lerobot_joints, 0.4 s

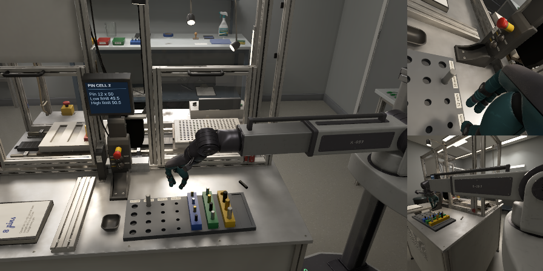R joints 11 91 200 -27 -65 48, 794 -207 1009, -1 0 -100, 60 -80 -1, 20, tips 15 30 122, 24 65 123, 7 65 123, -9 31 78, -18 32 70. Torso joints 697. Base. Camera 1042 682 1718, -32 -81 -49, -94 35 2
{"j1.pos": 10.8, "j2.pos": 91.1, "j3.pos": 199.7, "j4.pos": -26.7, "j5.pos": -65.1, "j6.pos": 47.7, "grip.pos": 21, "thumb_x.pos": 15.0, "thumb_y.pos": 30.1, "thumb_z.pos": 121.8, "index_x.pos": 23.5, "index_y.pos": 64.9, "index_z.pos": 123.2, "middle_x.pos": 6.7, "middle_y.pos": 65.0, "middle_z.pos": 122.9, "ring_x.pos": -8.6, "ring_y.pos": 31.1, "ring_z.pos": 78.3, "little_x.pos": -18.0, "little_y.pos": 32.3, "little_z.pos": 69.8, "t1.pos": 697.2, "forward.pos": 0.0, "left.pos": 0.0, "turn_left.pos": 0.0}

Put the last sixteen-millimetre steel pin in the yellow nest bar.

{"j1.pos": 11.6, "j2.pos": 89.6, "j3.pos": 283.9, "j4.pos": -26.8, "j5.pos": -62.8, "j6.pos": 47.8, "grip.pos": 22, "thumb_x.pos": 14.3, "thumb_y.pos": 30.1, "thumb_z.pos": 122.0, "index_x.pos": 23.5, "index_y.pos": 65.4, "index_z.pos": 123.2, "middle_x.pos": 6.7, "middle_y.pos": 65.1, "middle_z.pos": 122.9, "ring_x.pos": -8.6, "ring_y.pos": 31.0, "ring_z.pos": 77.9, "little_x.pos": -17.7, "little_y.pos": 32.4, "little_z.pos": 70.1, "t1.pos": 697.2, "forward.pos": 0.2, "left.pos": 0.2, "turn_left.pos": 0.0}
